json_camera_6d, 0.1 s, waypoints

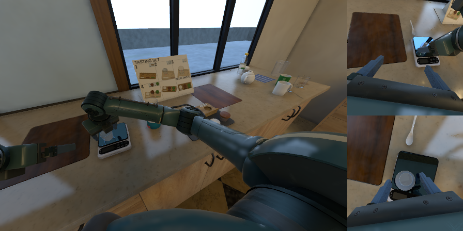R -304 75 518, -32 54 78, 62 -50 60, 75. L -378 105 353, -11 13 99, 99 -10 12, 110. Base. Camera 447, 0 -79 -62
{"right": {"position": [-0.304, 0.075, 0.518], "rotation": [-0.711, -0.681, 0.174, 0.625, -0.499, 0.601], "gripper": 0.075}, "left": {"position": [-0.378, 0.105, 0.353], "rotation": [-0.115, -0.987, 0.113, 0.987, -0.101, 0.124], "gripper": 0.110}, "base": [0.000, 0.000, 0.000]}

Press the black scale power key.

{"right": {"position": [-0.284, 0.059, 0.506], "rotation": [-0.715, -0.677, 0.176, 0.623, -0.502, 0.600], "gripper": 0.075}, "left": {"position": [-0.378, 0.105, 0.352], "rotation": [-0.108, -0.989, 0.103, 0.987, -0.095, 0.128], "gripper": 0.110}, "base": [0.000, 0.000, 0.000]}
